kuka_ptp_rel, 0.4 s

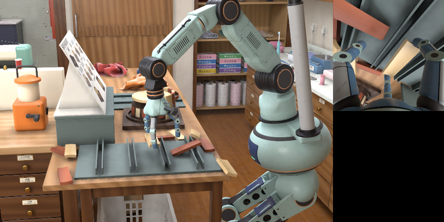R joints -29 28 89 -6 60 22, 430 250 71, -10 -5 -99, 98 17 -10, 117, tips 0 -63 149, 61 30 147, -61 30 147. Torso joints 180. Base. Camera 464 1737 633, -4 -95 -30, -100 4 0

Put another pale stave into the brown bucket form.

PTP_REL {A1 0.03, A2 -5.06, A3 4.57, A4 0.99, A5 2.66, A6 26.63}
GRIP(101.9)
